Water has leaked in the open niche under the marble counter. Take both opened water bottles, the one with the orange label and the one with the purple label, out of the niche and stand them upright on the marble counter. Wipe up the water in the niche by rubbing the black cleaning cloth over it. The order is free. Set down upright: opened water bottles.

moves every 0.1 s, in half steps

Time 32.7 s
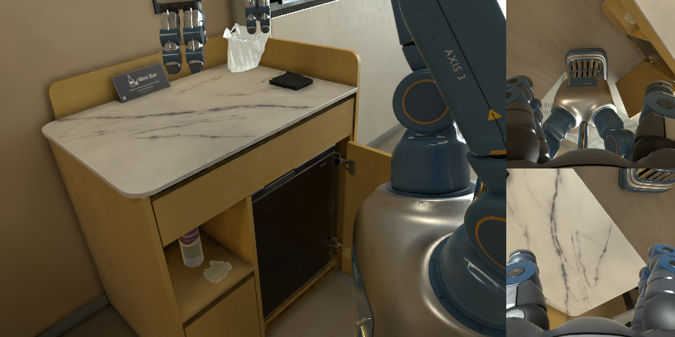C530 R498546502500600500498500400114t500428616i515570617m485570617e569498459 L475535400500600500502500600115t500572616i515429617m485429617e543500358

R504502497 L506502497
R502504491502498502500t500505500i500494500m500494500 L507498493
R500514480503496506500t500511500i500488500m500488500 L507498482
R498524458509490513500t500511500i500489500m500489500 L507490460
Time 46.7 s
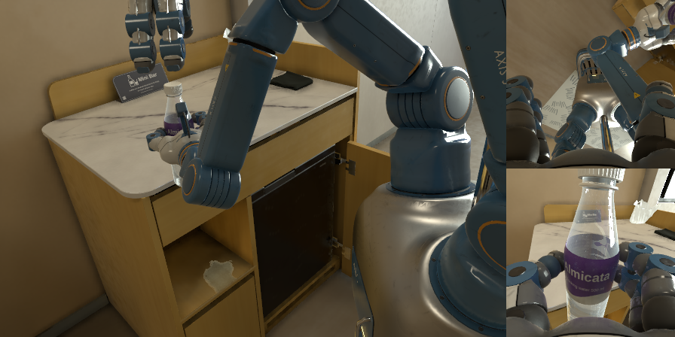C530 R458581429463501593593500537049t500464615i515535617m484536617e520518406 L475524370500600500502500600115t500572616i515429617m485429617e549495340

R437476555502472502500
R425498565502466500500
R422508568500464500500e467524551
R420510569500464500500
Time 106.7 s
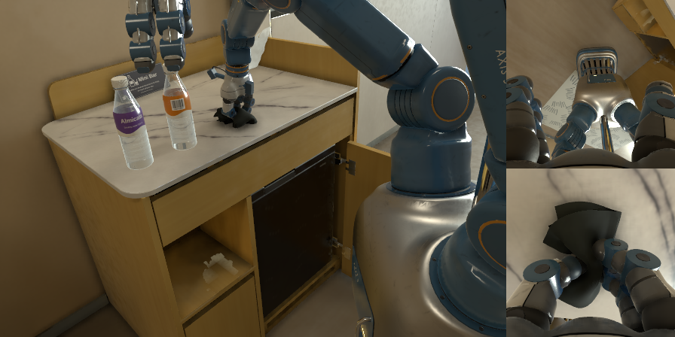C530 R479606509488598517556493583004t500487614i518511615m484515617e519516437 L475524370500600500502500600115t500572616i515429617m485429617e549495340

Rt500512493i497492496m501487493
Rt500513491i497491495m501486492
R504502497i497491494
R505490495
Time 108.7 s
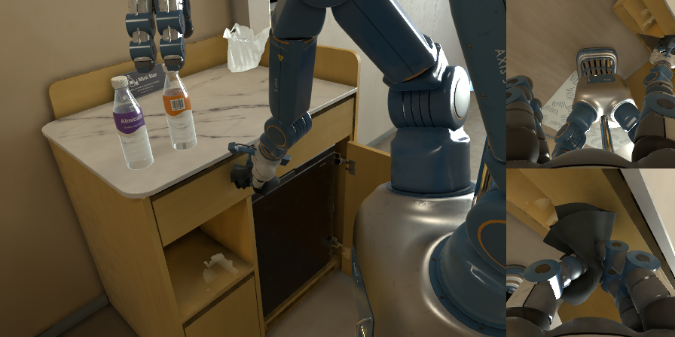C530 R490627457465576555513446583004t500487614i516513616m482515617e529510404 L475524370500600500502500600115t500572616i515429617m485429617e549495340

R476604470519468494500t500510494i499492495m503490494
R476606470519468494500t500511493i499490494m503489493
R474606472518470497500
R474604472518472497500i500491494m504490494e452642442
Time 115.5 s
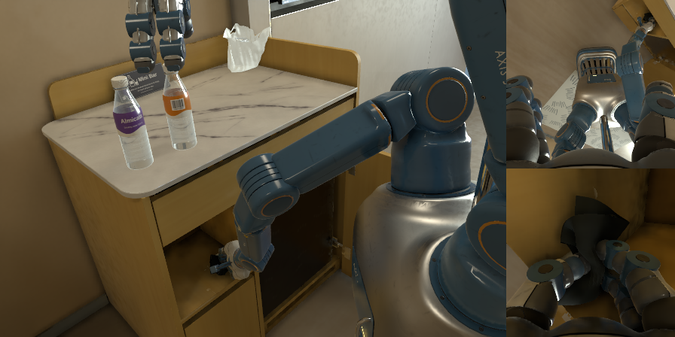C530 R466711472459569560475428565002t500490614i516514617m481516618e502602409 L475524370500600500502500600115t500572616i515429617m485429617e549495340

R515504501502502500500
R491502526
R470500546504502501500
R457498561507504503500i499493497
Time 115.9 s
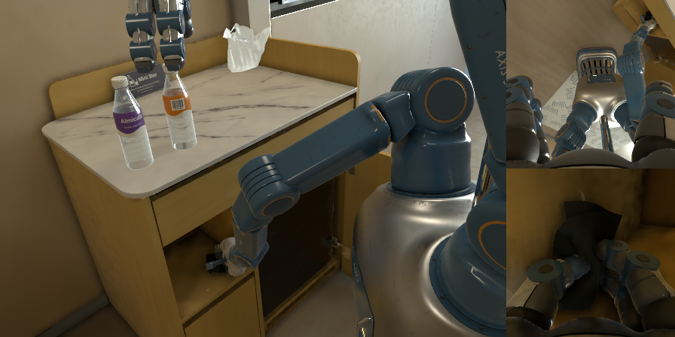C530 R462711476459568561475427564003t500489614i516514617m481516618e503604411 L475524370500600500502500600115t500572616i515429617m485429617e549495340

R458498557507504503500t500503498m504492496e517550535
R468498545i499494497e511540545
R483498530505500503500e506526544
R512498508e505518517
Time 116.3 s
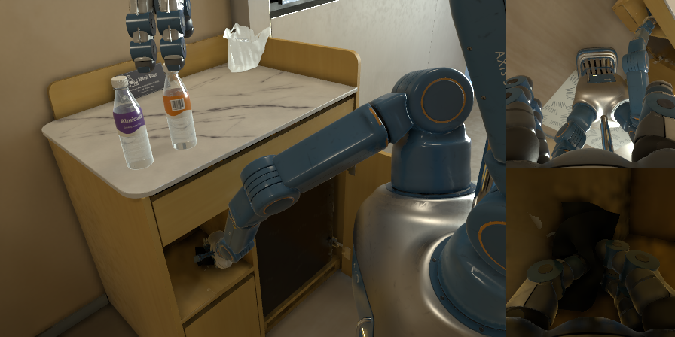C530 R453711485460566563477426563003t500489614i516514618m481516618e503608417 L475524370500600500502500600115t500572616i515429617m485429617e549495340

R537500483500498502500t500503498e506510487
R556504463498498500500m504493496
R566504453498498498500
R568506450497498496500t500502499
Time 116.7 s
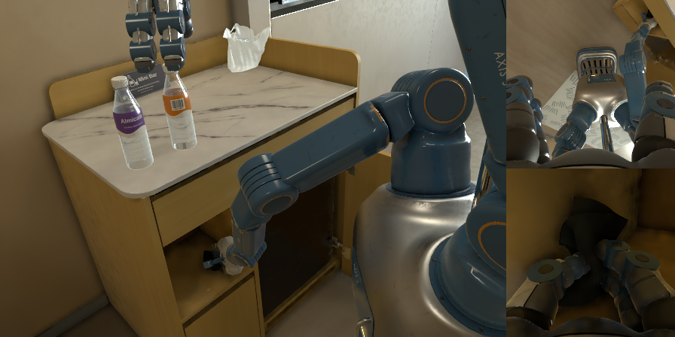C530 R461711476458568561475427564003t500489614i516514618m481516618e502604412 L475524370500600500502500600115t500572616i515429617m485429617e548496340

R564508451497498496500
R554508461498498498500
R542508474
R526506487500500498500
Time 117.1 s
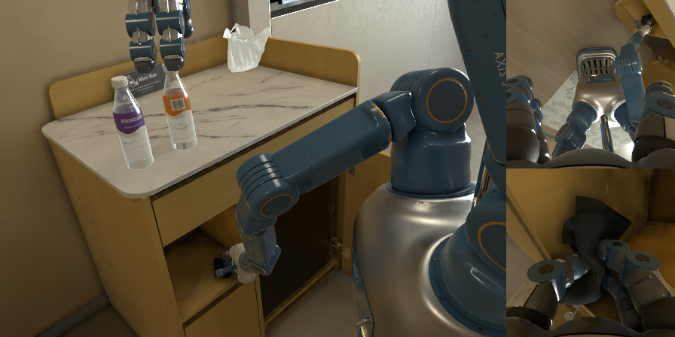C530 R469711469458569559473428565003t500489614i516514618m482517619e502601407 L475524370500600500502500600115t500572616i515429617m485429617e548496340

hold
hold
hold
R500504492500496498500m503491496
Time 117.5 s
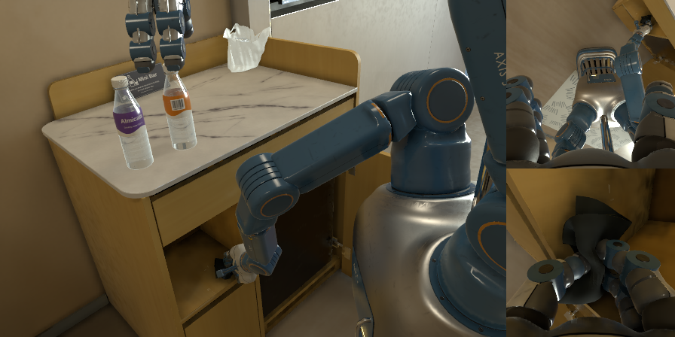C530 R469711468458569559473429565003t500489614i516514618m482517619e502601407 L475524370500600500502500600115t500572616i515429617m485429617e548496340

R487504484500492498500
R466504472500484500500
R448504463500478502500
R441504456500476502500
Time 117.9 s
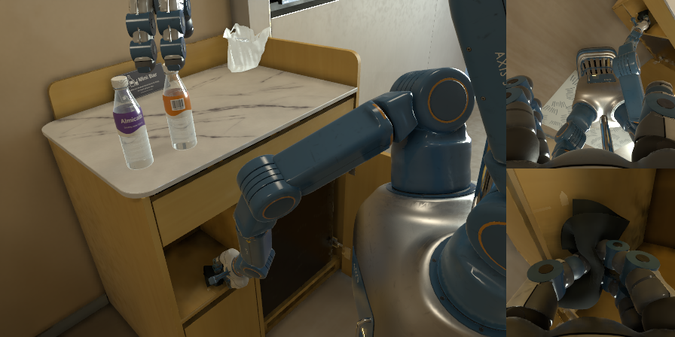C530 R460711462451569553465429560003t500489614i516514618m481516618e503601405 L475524370500600500502500600115t500572616i515429617m485429617e548496340

R444504454500476500500
R449504455500478500500
R454502462500480502500
R464502484500486502500
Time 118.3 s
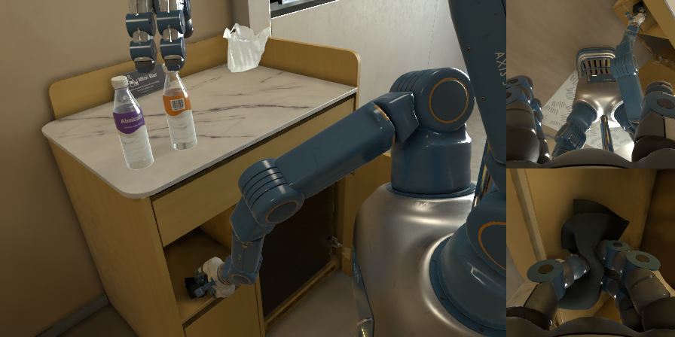C530 R449711454443569545456428554003t500489615i516514618m481516618e504602403 L475524370500600500502500600115t500572616i515429617m485429617e548496340

R477500508502492502500
R494490513
R510478508t500503498
R535462489501502506500
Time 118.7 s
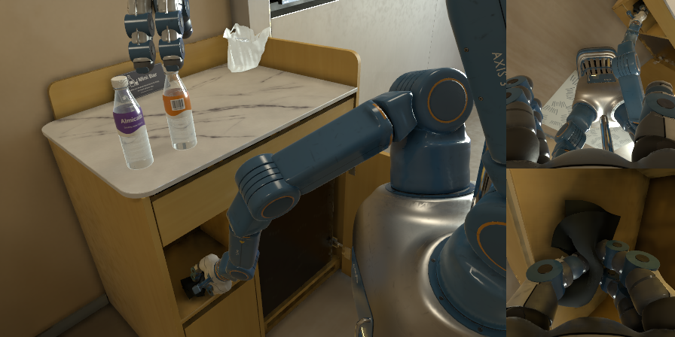C530 R448709455442569544455428553003t500488615i516514618m481515618e503600404 L474525370500600500502500600115t500572616i515429617m485429617e548496340

R559452468503504507500
R575452457506506509500i499495497m504494497
R583454455506508509500t500504498e519478439
R582446462504510509500i499494497m504493497
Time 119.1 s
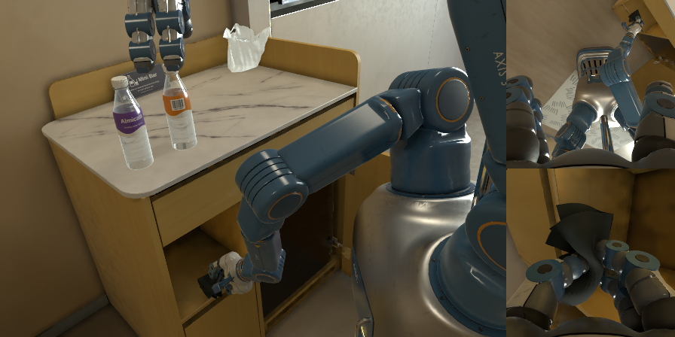C530 R462699447440564548461424552003t500488615i516513617m481515618e505591392 L474524370500600500502500600115t500572616i515429617m485429617e548496340

R574432473500514508500
R560416493495518507500
R546406507493522505500
R535406514491522504500
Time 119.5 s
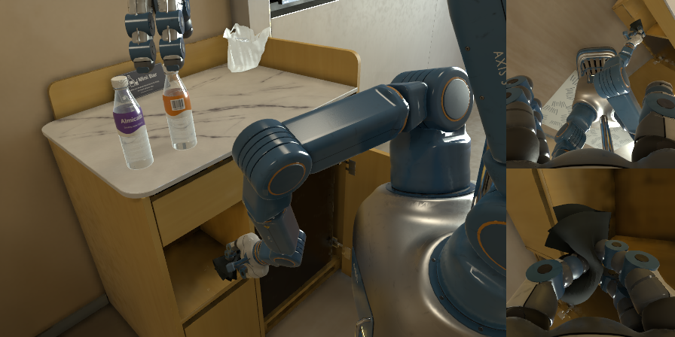C530 R476679444444563554473425560003t500488615i516513617m481515618e506575385 L474524370500600500502500600115t500572616i515429617m485429617e549495340

R529414515491518504500i499495498m504494497
R521438514493514503500i499496498
R514462510496510501500t500503498
R507484505
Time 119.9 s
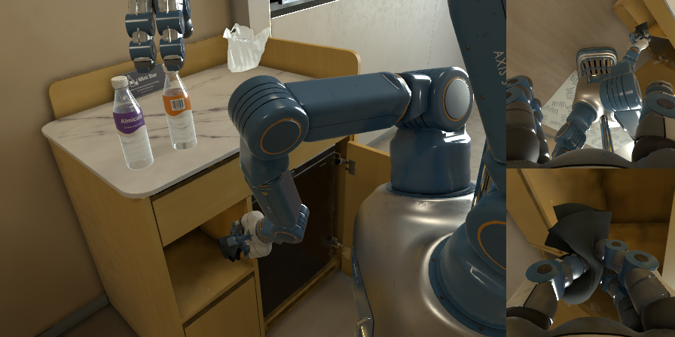C530 R480667447448565555480428566004t500488615i516513618m482515618e506559388 L475524370500600500502500600115t500572616i515429617m485429617e549495340

hold
hold
hold
Rt500504498
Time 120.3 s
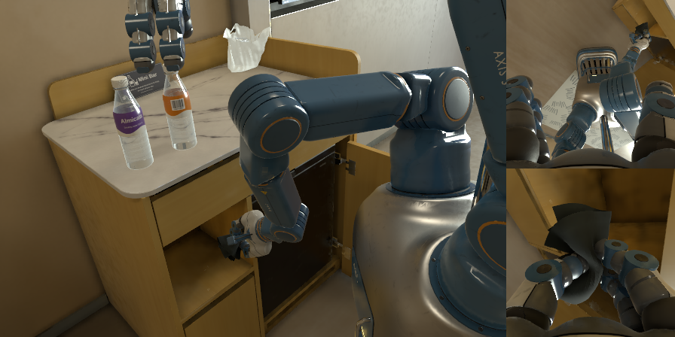C530 R480667447448565555480428566004t500487615i516512617m482515618e506558388 L475524370500600500502500600115t500572616i515429617m485429617e549495340

hold
R504500501
hold
hold
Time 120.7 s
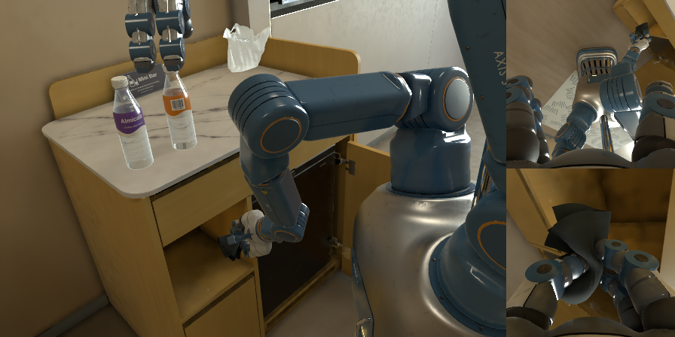C530 R480667447448565555480428566004t500487615i516512617m482515618e506558388 L475524370500600500502500600115t500572616i515429617m485429617e549495340

hold
hold
hold
hold
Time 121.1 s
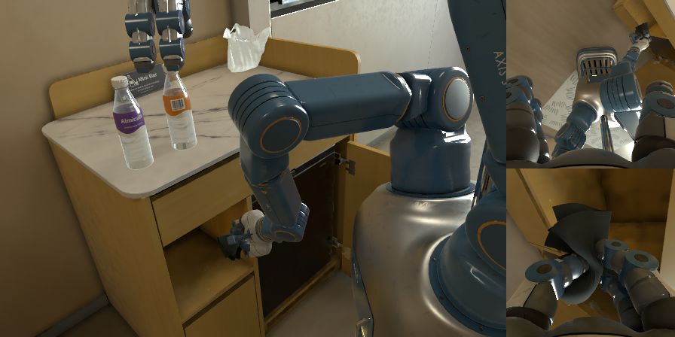C530 R480667447448565555480428566004t500487615i516512617m482515618e506558388 L475524370500600500502500600115t500572616i515429617m485429617e549495340

hold
hold
hold
hold
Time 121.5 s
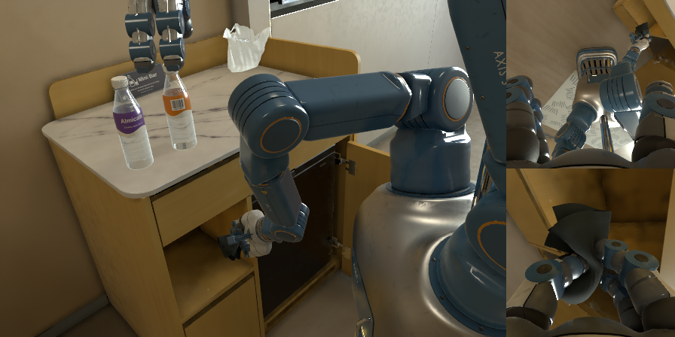C530 R480667447448565555480428566004t500487615i516512617m482515618e506558388 L475524370500600500502500600115t500572616i515429617m485429617e549495340

R505488503498504502500
R509470506494508503500
R514442511490516502500
R522418518486522503500t500503499i499497498m503495497
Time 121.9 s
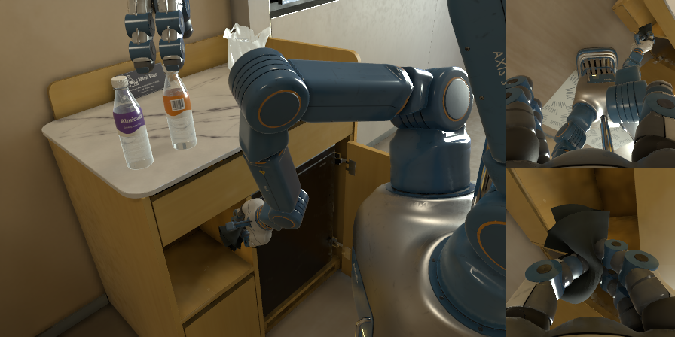C530 R481660448451567556485431570004t500487615i517512617m482515618e507550391 L474524370500600500502500600115t500572616i515429617m485429617e549495340

R524402520485526505500t500501500i499498499m503496498
R525396522485528507500
R525394524485528507500t500502499
R527394523485530505500
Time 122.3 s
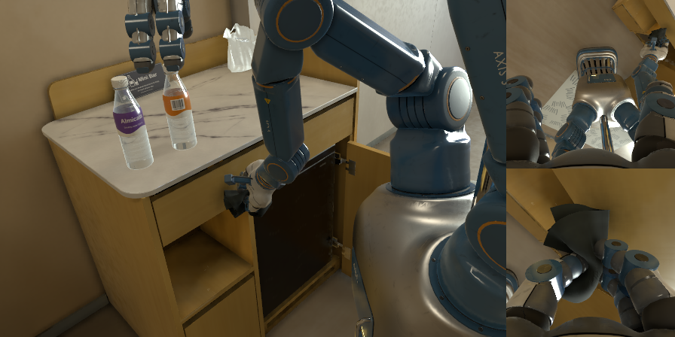C530 R487634454460573556505441580005t500487616i517512617m483516619e518523401 L474524370500600500502500600115t500572616i515429617m485429617e549495340

R527394523485530505500t500503498m502495497
R527396523485530507500i498497498m502494497
R527402523487530507500t500504498
R522406520487528507500i498496498m502493497
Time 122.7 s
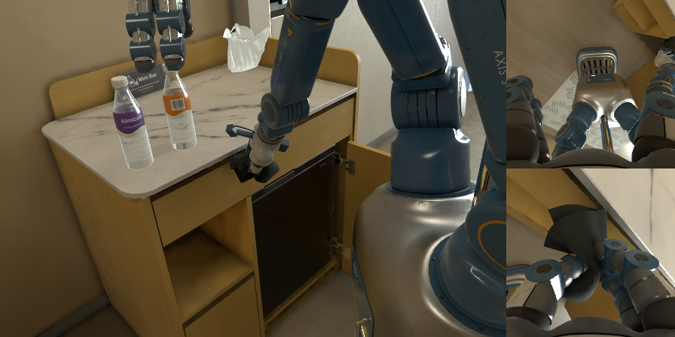C530 R492615458469578555523450584004t500487615i517512617m483516619e540505399 L475524370500600500502500600115t500572616i515429617m485429617e548495340

R511404524485526509500t500505497e522570351
R505402538483528509500e488572398
R505420566478528504500t500504498e445546478
R492444587474524503500
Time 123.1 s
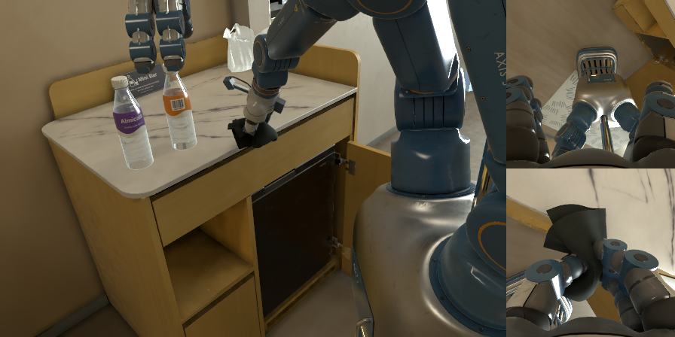C530 R492594468476585546543467584004t500487615i517511617m484516619e546511382 L475524370500600500502500600115t500572616i515429617m485429617e548496340

R479474602472518501500
R471496605473514499500i498498499
R468508606473512497500m501494497
R467510604473510495500
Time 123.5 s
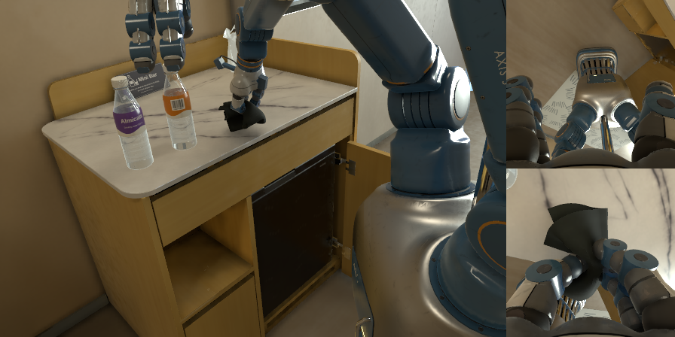C530 R485594492482594529552484584004t500487616i517511617m484516619e530509407 L475524370500600500502500600115t500572616i515429617m485429617e549495340

R470516597477510494500t500504498
R474526587480508494500e417572606
R481538561487506496500
R490546532494504499500
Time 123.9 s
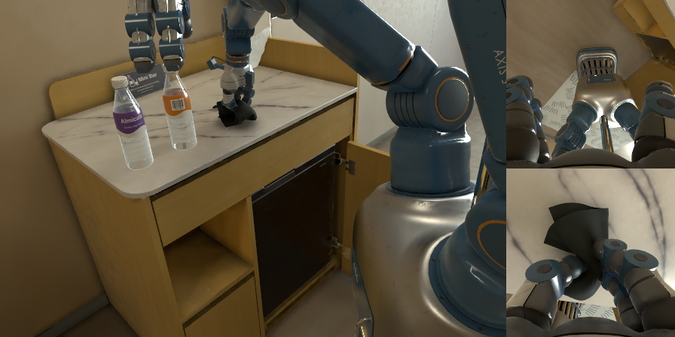C530 R480599507488598517555492583004t500487616i517511617m484516619e518517430 L474524370500600500502500600115t500572616i515429617m485429617e549495340

R498542513498502500500
R501534504t500503498i498499499
R502520500t500502499i498500500m501495498
hold
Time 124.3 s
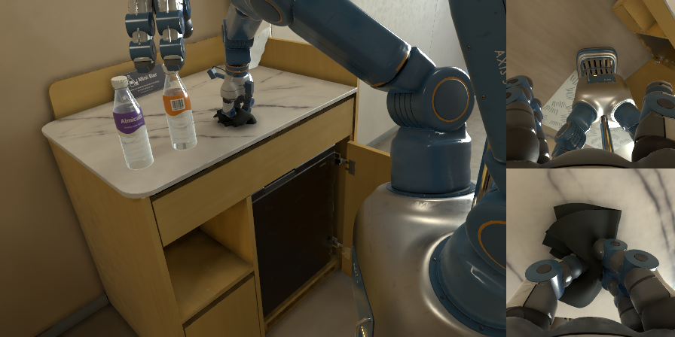C530 R479606509488598516556493583004t500487615i517511616m484515619e515521433 L475524370500600500502500600115t500572616i515429617m485429617e549495340

hold
R502506500t500503498i498499499m500495497
Ri498498499m500494497
Rt500504498
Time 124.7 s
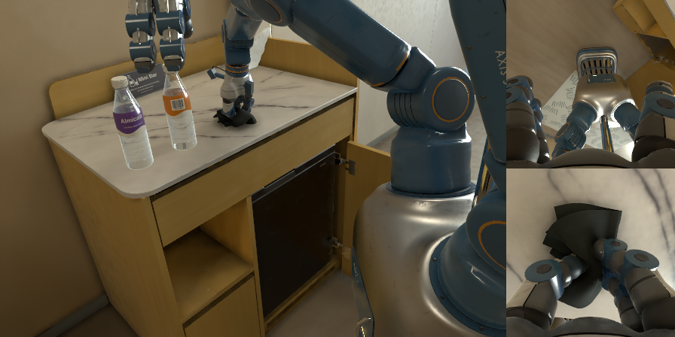C530 R478606509488598516556493583004t500487615i517511616m484515618e515521433 L475524370500600500502500600115t500572616i515429617m485429617e549495340

Rt500505498i498497499m501493497
R504504497t500506497i498496498m501492496
hold
hold
